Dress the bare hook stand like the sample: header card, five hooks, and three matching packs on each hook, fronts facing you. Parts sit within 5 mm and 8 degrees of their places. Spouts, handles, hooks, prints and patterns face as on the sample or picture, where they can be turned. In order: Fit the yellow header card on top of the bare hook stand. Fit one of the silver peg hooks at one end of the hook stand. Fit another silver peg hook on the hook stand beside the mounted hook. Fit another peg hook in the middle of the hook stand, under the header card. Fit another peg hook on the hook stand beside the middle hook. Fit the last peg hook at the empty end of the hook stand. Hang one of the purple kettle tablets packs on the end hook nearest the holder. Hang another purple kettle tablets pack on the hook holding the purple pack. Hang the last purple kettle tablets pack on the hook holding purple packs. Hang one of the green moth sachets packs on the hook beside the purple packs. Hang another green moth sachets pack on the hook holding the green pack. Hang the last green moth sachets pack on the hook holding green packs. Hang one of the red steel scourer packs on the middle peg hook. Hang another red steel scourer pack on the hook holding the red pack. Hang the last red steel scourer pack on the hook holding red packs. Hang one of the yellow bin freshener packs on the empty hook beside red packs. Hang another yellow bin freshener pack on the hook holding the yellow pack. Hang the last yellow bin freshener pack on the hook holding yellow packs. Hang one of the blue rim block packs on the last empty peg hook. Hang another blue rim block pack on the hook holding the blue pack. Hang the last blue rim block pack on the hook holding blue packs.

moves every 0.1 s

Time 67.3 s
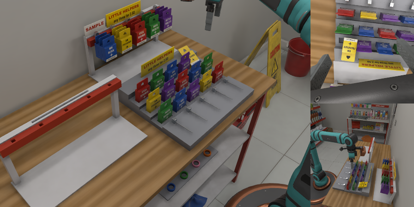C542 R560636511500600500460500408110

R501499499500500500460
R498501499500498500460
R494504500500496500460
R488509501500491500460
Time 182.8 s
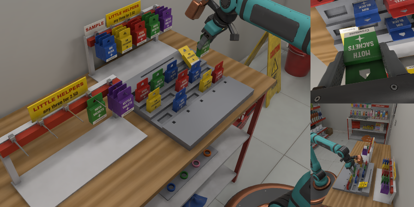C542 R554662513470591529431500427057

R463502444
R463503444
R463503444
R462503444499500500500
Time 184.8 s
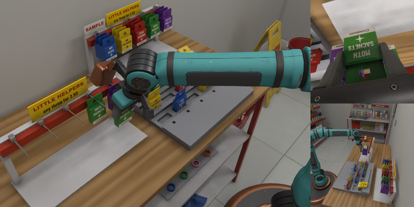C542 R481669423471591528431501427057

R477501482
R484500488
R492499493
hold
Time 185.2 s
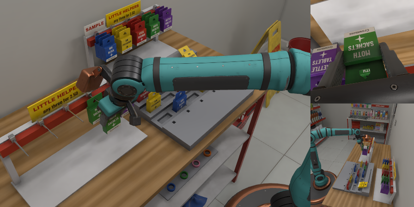C542 R474669418471592528431500427057

hold
hold
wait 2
R502499501
R502499502
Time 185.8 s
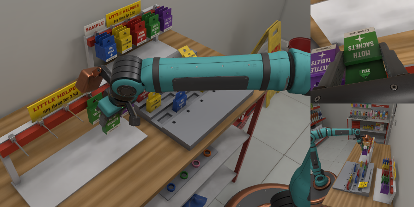C542 R474669418471592527431500427057

hold
hold
hold
R495499506
R489499512
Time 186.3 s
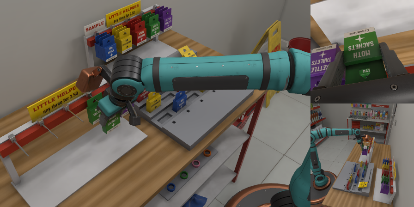C542 R474669419471592527431500427057

R483500518
R480501520
R483503517
R488503513
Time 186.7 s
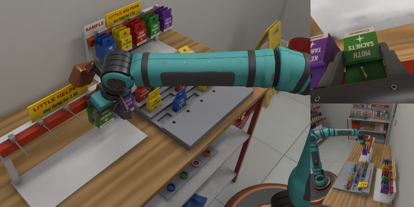C542 R467670425471592527431500427057

R494502507
hold
hold
hold
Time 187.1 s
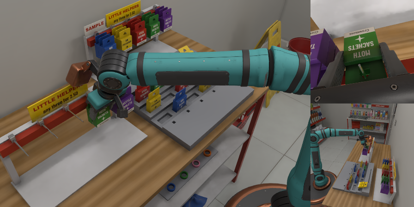C542 R465671427471592527431500427057

R501499500500500501512
hold
hold
hold
R501497500
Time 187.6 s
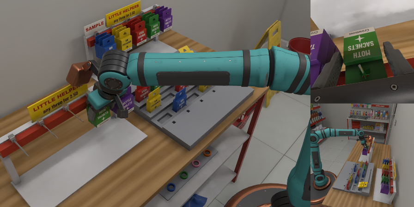C542 R465671427470592527431500427069

R503491498
R506483495
R511470491
R514459488
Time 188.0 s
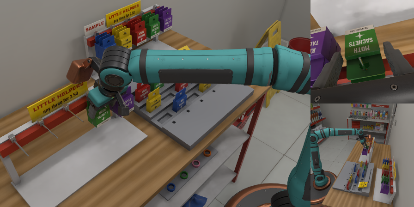C542 R467666425470592527431500427069

R517452488
R519451490
R523458498
R527468508
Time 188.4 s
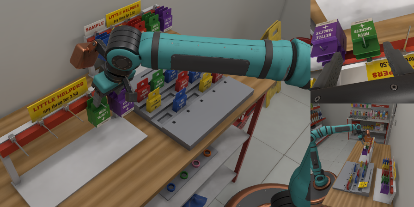C542 R473650422470591527431500427069

R530484522
R533497534
R535508543501500500500
R537513548
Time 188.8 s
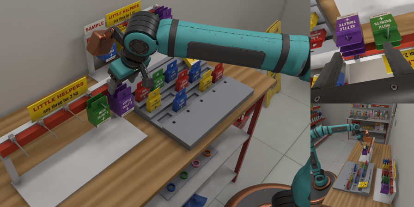C542 R484647432470591527431499427069

R537517550
R536518551
R535519551
R535520551
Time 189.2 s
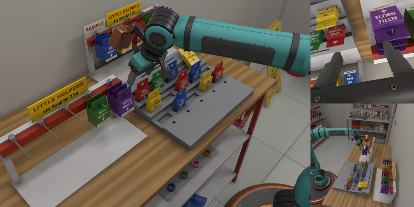C542 R496654450470591528431500427069

R535520550
R534522550501500501500
R532524550
R530526550
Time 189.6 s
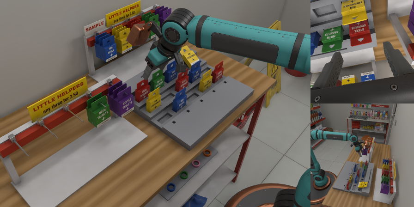C542 R507662469469591528432499427069

R527527547
R522528542
R516527534501501500500
R509525526
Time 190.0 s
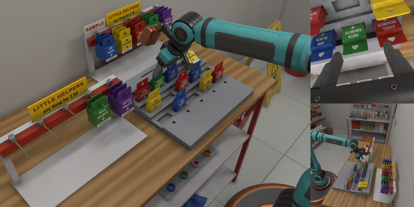C542 R515672484469591528432499427069

R504520517
R501514510
R500507504
R500503501
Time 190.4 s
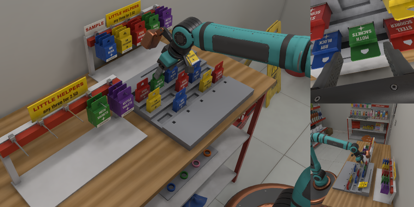C542 R516678489469591529431500428069

hold
hold
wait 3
R500499498
hold
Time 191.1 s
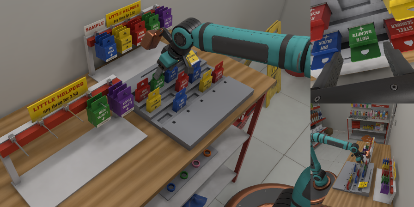C542 R515679489469591529431500428069

hold
hold
R499504501
R497510503
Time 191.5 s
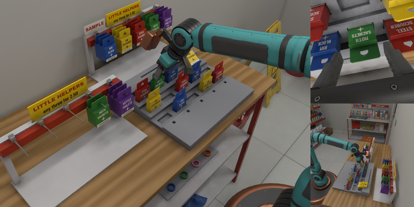C542 R515680489469591529431500428069

R494518505501500500500
R492523507
R492524507
R493522507
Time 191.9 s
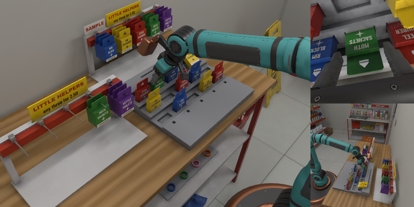C542 R512688492469591530431500428069

R495517505
R497512503
R499505501
R500501500
